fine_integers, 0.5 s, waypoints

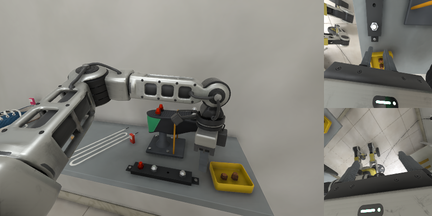R 302 -268 343, 0 0 -100, 0 -100 0, 110. L 439 142 65, 1 0 -100, 98 19 1, 30. Base. Head 36 21. Camera 115 55 354, 75 55 -36, 59 -81 0
30172,-26834,34288,31413,-44,1,11000,43935,14241,6548,19910,24215,75,3013,0,0,0,6323,3661

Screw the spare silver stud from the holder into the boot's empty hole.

30159,-26843,34312,31408,-39,12,11000,40663,19099,6088,23486,20898,35,3013,-12,-4,-1,6317,3661
